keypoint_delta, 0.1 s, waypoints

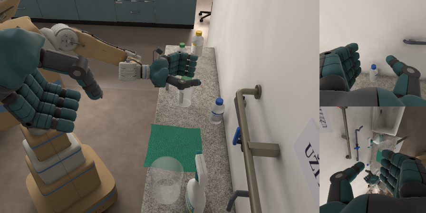R -167 325 353, 62 78 10, -78 63 -1, 50, tips 0 -39 180, 43 36 183, 14 36 183, -14 36 183, -43 36 183. L 134 589 799, 100 8 4, 4 -1 -100, 82, tips 0 56 181, 43 -52 183, 14 -52 183, -14 -52 183, -43 -52 183. Camera 1735, 0 70 72, 100 0 0

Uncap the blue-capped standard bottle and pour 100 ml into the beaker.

R500528500503498501496503500t500499500i500500500m500500500r500500500l500500500 L500528500500502505501500496t500499500i500501500m500501500r500501500l500501500
